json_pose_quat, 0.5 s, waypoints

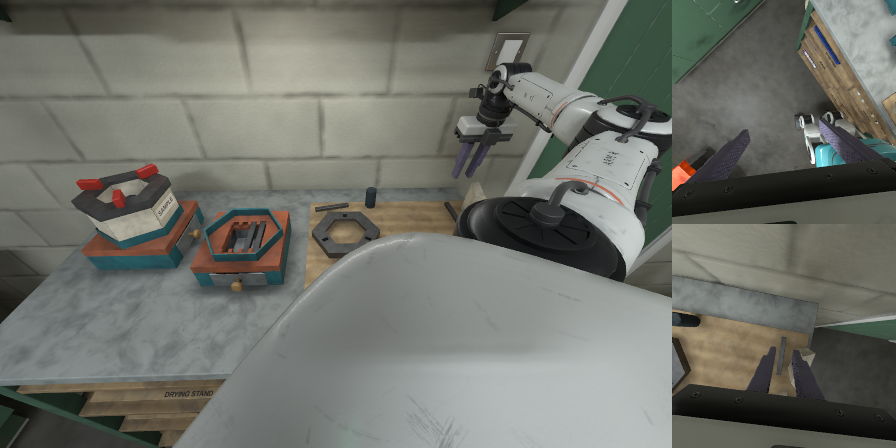R 92 -837 965, 9 -15 -98, -85 -52 0, 30. L 348 311 1255, 0 0 -100, 0 -100 0, 128. Base. Head -62 41. Camera 109 -74 1350, 35 -66 -66, -88 -47 0
{"right": {"position": [0.092, -0.837, 0.965], "rotation": [0.043, 0.870, -0.486, 0.075], "gripper": 0.030}, "left": {"position": [0.348, 0.311, 1.255], "rotation": [0.000, -1.000, 0.000, 0.000], "gripper": 0.128}, "base": [0.000, 0.000, 0.000], "head": [-1.083, 0.721]}

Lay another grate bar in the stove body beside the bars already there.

{"right": {"position": [0.092, -0.837, 0.847], "rotation": [0.043, 0.870, -0.485, 0.075]}}
